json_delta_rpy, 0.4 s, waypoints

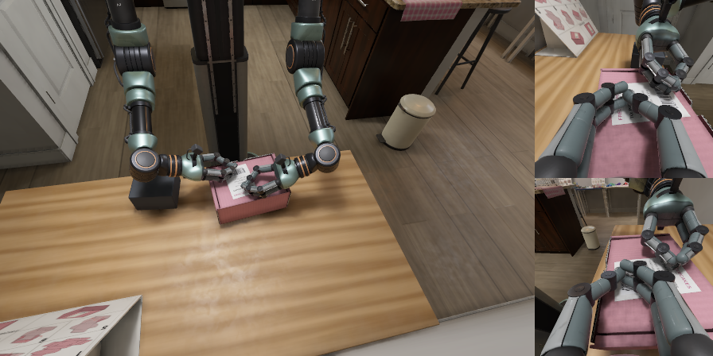R 383 -43 888, -6 94 -34, 100 7 1, 0, tips 0 -6 144, 12 3 146, -12 2 146. L 460 -10 890, -3 -94 -34, -100 3 0, 0, tips 0 7 143, 12 -3 146, -12 -2 144. Base. Camera 868 -95 1506, -56 19 -81, 24 97 6

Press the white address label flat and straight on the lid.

{"right": {"position": {"x": -0.5, "y": 6.3, "z": -4.0}, "rotation": {"roll": -0.2, "pitch": 0.0, "yaw": 0.0}, "thumb": {"thumb_x": 0.0, "thumb_y": 0.8, "thumb_z": 0.0}, "index": {"index_x": 0.0, "index_y": -1.0, "index_z": 0.0}, "middle": {"middle_x": 0.0, "middle_y": -0.8, "middle_z": 0.0}}, "left": {"rotation": {"roll": 0.1, "pitch": -0.4, "yaw": 0.9}, "thumb": {"thumb_x": 0.0, "thumb_y": 0.7, "thumb_z": -0.2}, "index": {"index_x": 0.0, "index_y": 0.4, "index_z": -0.1}, "middle": {"middle_x": 0.0, "middle_y": -5.5, "middle_z": 2.4}}, "base": {"forward": 0.1, "left": 0.5, "turn_left": 0.0}}
